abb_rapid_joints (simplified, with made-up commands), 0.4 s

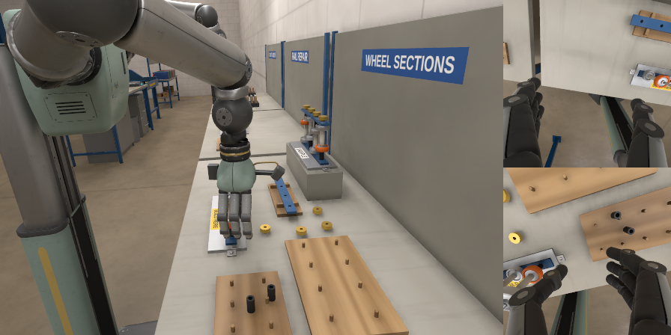R joints 114 66 -128 127 -71 -2 -104, 395 -329 147, 0 0 -100, -30 -95 0, 57, tips 0 -38 144, 23 36 146, 0 36 146, -23 36 146. L joints 147 57 -140 125 -75 23 -121, 425 330 301, 0 0 -100, 0 -100 0, 126, tips 0 76 145, 23 -74 147, 0 -74 147, -23 -74 147. Torso joints 846. Base. Camera 332 -915 488, 15 93 -35, 98 -17 -5
T_ROB_R: MoveAbsJ [113.5,65.7,-127.9,127.4,-71.0,-2.4,-104.3], v10, fine, tool0;
T_ROB_R: g_MoveTo 57.0;
T_ROB_R: Set_thumb [0.0,-38.3,144.3];
T_ROB_R: Set_index [23.0,36.0,146.4];
T_ROB_R: Set_middle [0.0,36.4,146.5];
T_ROB_R: Set_ring [-23.0,35.8,146.1];
T_ROB_L: MoveAbsJ [147.1,56.7,-140.2,125.4,-74.6,22.8,-121.2], v10, fine, tool0;
T_ROB_L: g_MoveTo 126.1;
T_ROB_L: Set_thumb [0.0,75.7,144.9];
T_ROB_L: Set_index [23.0,-74.0,146.6];
T_ROB_L: Set_middle [0.0,-74.0,146.6];
T_ROB_L: Set_ring [-23.0,-74.0,146.6];
Set_torso [846.2];
Set_base [0.0,0.0,0.0];

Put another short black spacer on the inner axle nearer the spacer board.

T_ROB_R: MoveAbsJ [104.7,76.7,-125.3,117.3,-69.6,-7.0,-123.5], v300, fine, tool0;
T_ROB_R: Set_thumb [0.0,-38.4,144.2];
T_ROB_R: Set_index [23.0,36.2,146.4];
T_ROB_R: Set_middle [0.0,36.6,146.2];
T_ROB_R: Set_ring [-23.0,36.2,146.1];
T_ROB_L: MoveAbsJ [147.0,56.6,-140.2,125.3,-74.6,22.7,-121.2], v10, fine, tool0;
Set_base [0.0,0.1,0.0];
